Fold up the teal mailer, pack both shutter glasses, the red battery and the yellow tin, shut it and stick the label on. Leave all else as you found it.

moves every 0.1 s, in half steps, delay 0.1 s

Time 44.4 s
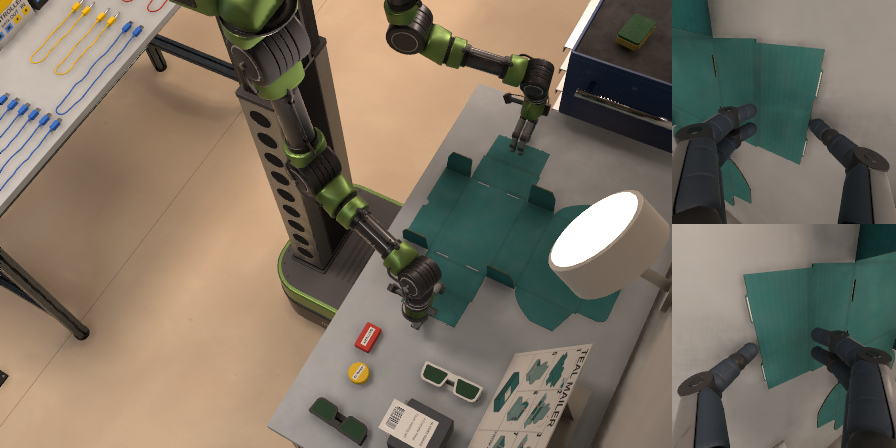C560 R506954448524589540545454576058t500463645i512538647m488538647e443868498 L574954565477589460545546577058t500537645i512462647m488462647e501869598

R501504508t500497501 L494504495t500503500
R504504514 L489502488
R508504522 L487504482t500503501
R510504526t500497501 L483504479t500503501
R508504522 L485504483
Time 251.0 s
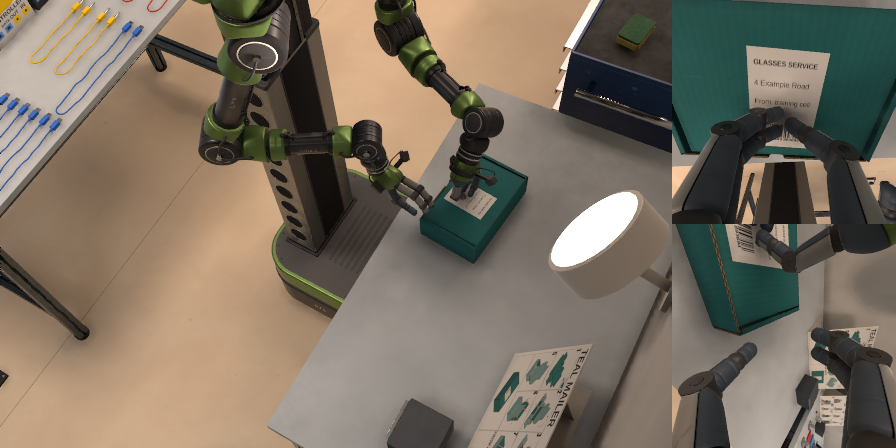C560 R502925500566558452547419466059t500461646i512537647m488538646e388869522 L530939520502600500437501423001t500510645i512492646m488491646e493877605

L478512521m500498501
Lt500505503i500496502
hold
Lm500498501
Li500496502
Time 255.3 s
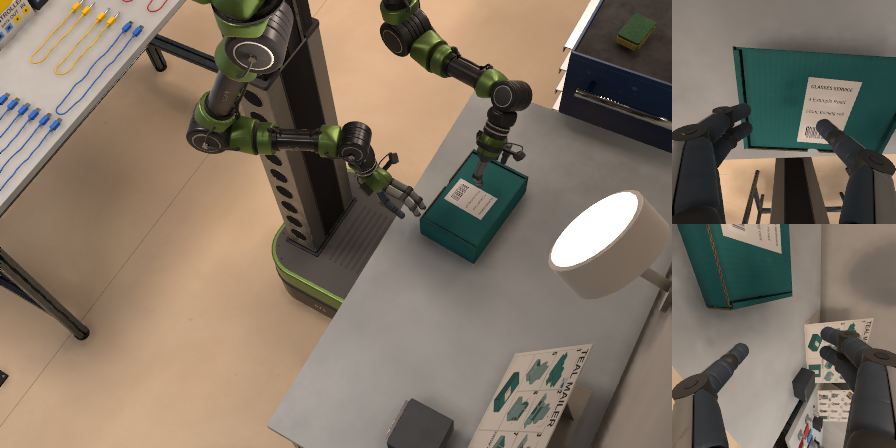C560 R494919495566558453547419466079t500451646i512548647m488548646e381865531 L550926532501600500438501421071t500545645i512456647m488457647e497877606

R472476478 L541460615
R471474479 L542458618501496498500
R472476483 L538460612
R480482487 L526472580
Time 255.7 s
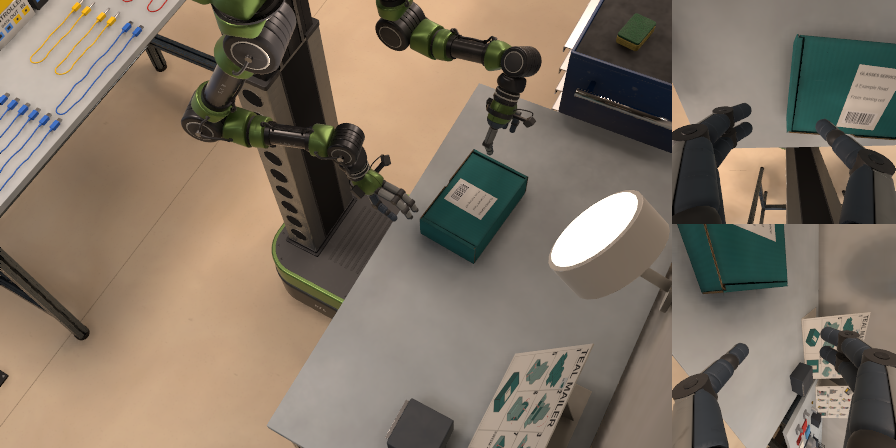C560 R489914491566558453547419466079t500451646i512548647m488548646e379862539 L557919552501600500440501420071t500545645i512456647m488457647e495878611

L513486541
hold
L502498501502500501500
hold
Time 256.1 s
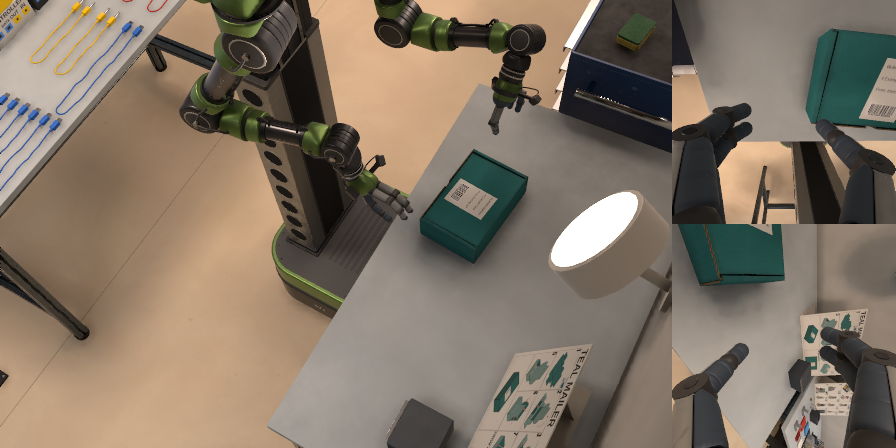C560 R487913490566558452547419466079t500451646i512548647m488548646e379862541 L560916559501600501440501420071t500545645i512456647m488457647e495878612

R499500502
hold
hold
hold
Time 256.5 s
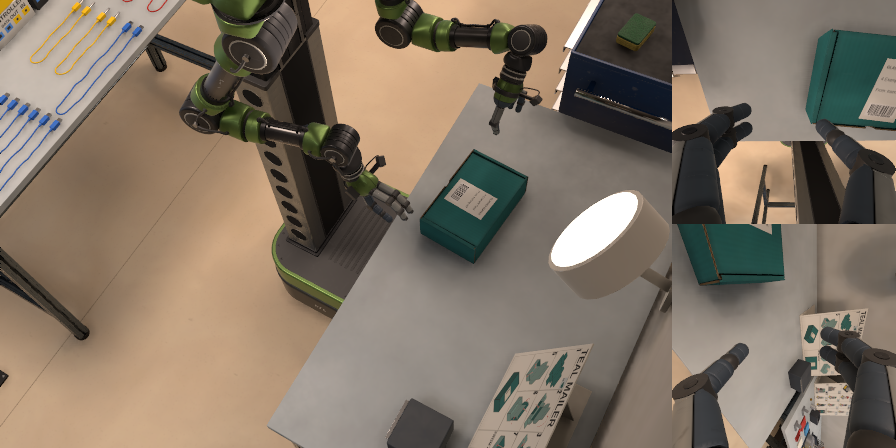C560 R488913490566558452547419466079t500451646i512548647m488548646e378862541 L560916559501600501440501420071t500545645i512456647m488457647e495878611

hold
hold
hold
hold
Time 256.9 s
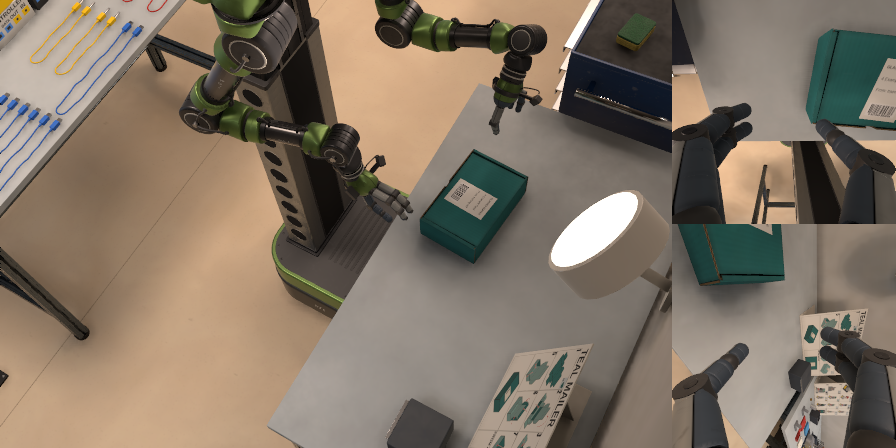C560 R488913490566558452547419466079t500451646i512548647m488548646e378862541 L560916559501600501440501420071t500545645i512456647m488457647e495878611

hold
hold
hold
hold
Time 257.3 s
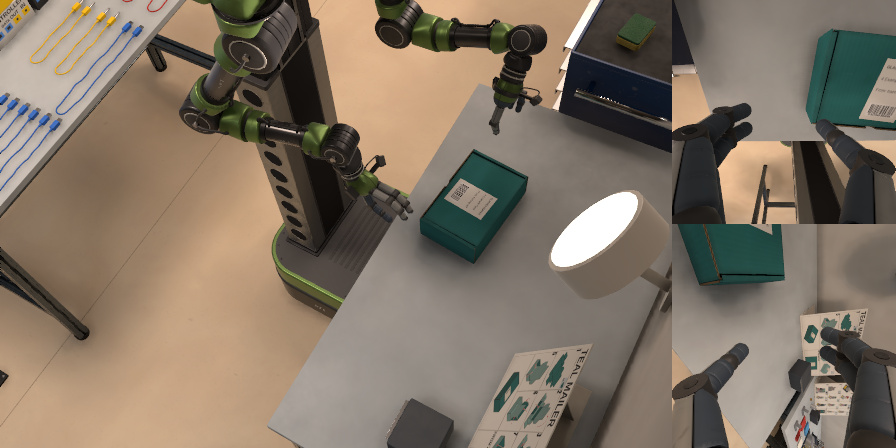C560 R488913490566558452547419466079t500451646i512548647m488548646e378862541 L560916559501600501440501420071t500545645i512456647m488457647e495878611

done
